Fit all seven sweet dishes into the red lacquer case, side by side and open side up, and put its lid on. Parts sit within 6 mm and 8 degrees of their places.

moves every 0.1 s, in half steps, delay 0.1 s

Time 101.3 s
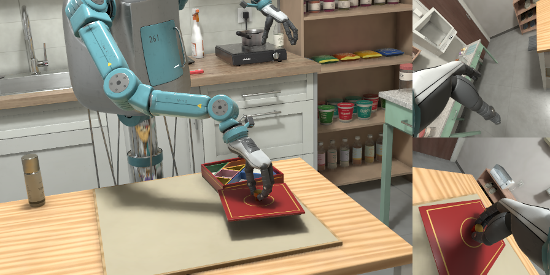C518 R518635563500600499560499420017t515529624i523561625m506561625e435577606 L557576768500600500413500548096t515512623i521394624m504394625e486515831

R488464609502488500500e456522503
R487474614502488502500e467524512
R485484614502488502500e475526518
R487492616502488500500e482524523
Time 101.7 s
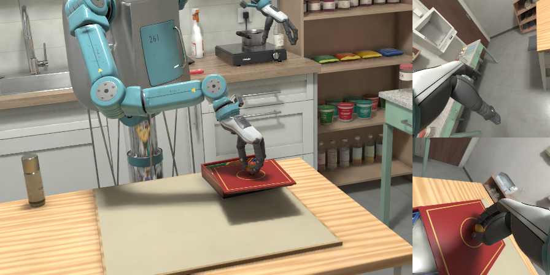C518 R515627586500600499566499425017t515529624i523561625m506561625e425583607 L557576768500600500413500548096t515512623i521394624m504394625e487515831

R487500616500488500500e487524529
R487508614500488502500e491526532
R488518608502488502500e493526534
R489526593502490500500
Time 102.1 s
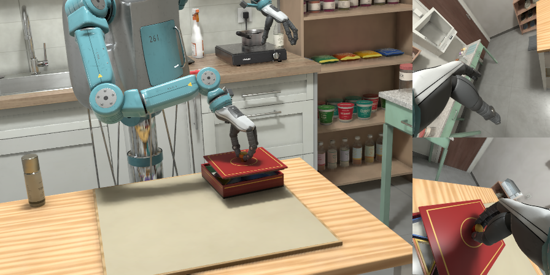C518 R512628610500600499573499432017t515529624i523561625m506561625e422588613 L557576768500600500413500548096t515512623i521394624m504394625e487515831

R494530562500494500500
R495528533
R500516512502498500500
R500506502
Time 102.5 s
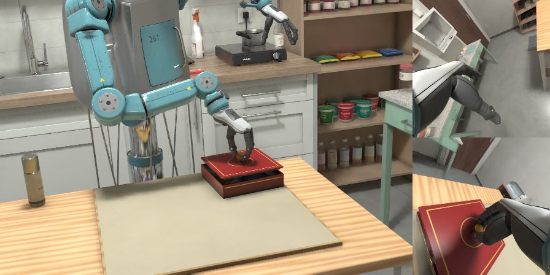C518 R510634622500600500575499434017t515529624i523561625m506561625e421592619 L557576768500600500413500548096t515512623i521394624m504394625e486515831

hold
hold
R498504498498500500500
R498510498
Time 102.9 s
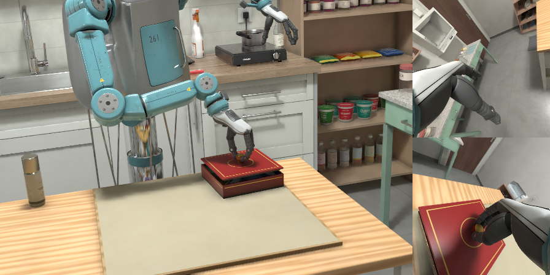C518 R511634622501600500576500435017t515529624i523561625m506561625e421592619 L557576768500600500413500548096t515512623i521394624m504394625e486515831

R500514498
R502512498500502500500
R500510500
R500510500
